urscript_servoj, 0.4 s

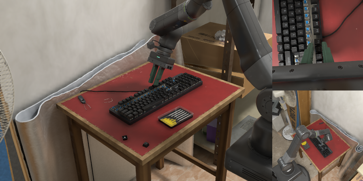R joints 4 44 77 33 63 74, 592 18 55, 4 48 -88, 100 -6 1, 20. Torso joints 323. Base. Camera -246 918 710, 63 -60 -49, -71 -71 -5
servoj([0.0651, 0.7619, 1.3441, 0.5701, 1.1000, 1.2858])
rq_move(209)
set_torso([0.323])
set_base([0.000, 0.000, 0.0000])

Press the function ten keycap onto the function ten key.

servoj([0.0651, 0.7639, 1.3430, 0.5703, 1.0992, 1.2851])
rq_move(255)
